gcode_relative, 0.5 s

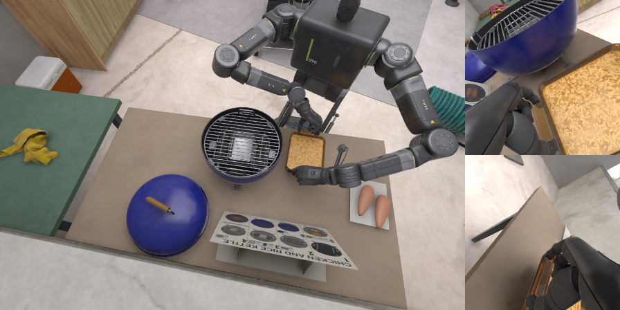R 270 89 82, 32 12 -94, -36 93 0, 39, tips 16 10 124, 15 84 125, 7 44 68, -10 42 60, -21 40 54. L 470 165 81, -19 -7 -98, -36 93 0, 38, tips 15 -11 124, 15 -84 125, 6 -43 68, -10 -41 60, -21 -40 55. Base. Camera 915 144 973, -36 -28 -89, -57 82 -3

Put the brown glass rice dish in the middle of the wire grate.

T1 G91 G1 X11.2 Y-20.6 Z85.2 A-0.1 B-0.3 C12.7 S24.1
T1 M100 (thumb) 0.1 3.0 0.0
T1 M100 (index) 0.3 -2.7 0.0
T1 M100 (middle) 0.0 -0.1 -3.3
T1 M100 (ring) -0.1 0.9 -3.1
T1 M100 (little) -0.7 1.2 -2.7
T2 G91 G1 X-12.2 Y21.6 Z85.0 A0.0 B-0.1 C12.6 S23.1
T2 M100 (index) -0.1 1.0 0.0
T2 M100 (middle) 0.0 -0.6 -1.2
T2 M100 (ring) -0.4 -0.5 -1.1
T2 M100 (little) -0.3 -1.0 -0.7
